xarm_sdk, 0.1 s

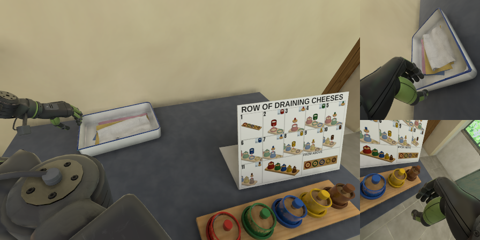R 417 -168 159, 0 1 -100, 100 0 0, 28, tips 15 25 124, 21 68 125, 4 68 125, -12 69 122, -27 71 109. L 115 723 106, 14 24 -96, -98 15 -11, 28, tips 15 -26 124, 21 -69 125, 4 -69 126, -12 -69 121, -27 -71 109. Base. Head 45 42. Camera 79 61 578, 53 52 -67, 71 -71 0
right.set_servo_cartesian([417.3, -168.3, 159.4, 179.8, -0.8, 90.0])
right.set_gripper_position(251)
right.move_thumb(15.3, 25.0, 123.8)
right.move_index(21.1, 68.4, 125.2)
right.move_middle(4.4, 68.3, 124.9)
right.move_ring(-12.3, 68.9, 121.7)
right.move_little(-27.5, 70.6, 109.2)
left.set_servo_cartesian([115.3, 723.5, 105.8, -173.7, 14.8, -97.0])
left.set_gripper_position(248)
left.move_thumb(15.2, -25.7, 124.4)
left.move_index(20.9, -68.5, 125.5)
left.move_middle(3.9, -68.8, 125.8)
left.move_ring(-12.4, -69.1, 121.4)
left.move_little(-27.2, -70.8, 109.4)
base.move(0.0, 0.0, 0.0)
head.move(44.9, 42.0)

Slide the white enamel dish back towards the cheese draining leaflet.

right.set_servo_cartesian([417.2, -168.2, 159.5, 179.9, -0.9, 90.1])
right.set_gripper_position(253)
right.move_thumb(15.4, 24.8, 123.9)
right.move_index(21.0, 68.5, 125.2)
right.move_middle(4.4, 68.4, 124.9)
right.move_ring(-12.3, 69.0, 121.7)
right.move_little(-27.4, 70.8, 109.2)
left.set_servo_cartesian([116.7, 723.2, 105.6, -173.7, 14.8, -98.5])
left.set_gripper_position(245)
left.move_thumb(15.3, -25.7, 123.9)
left.move_index(20.8, -68.7, 125.5)
left.move_middle(4.0, -68.7, 125.9)
left.move_ring(-12.4, -69.2, 121.4)
left.move_little(-27.1, -70.7, 109.4)
head.move(44.7, 42.0)
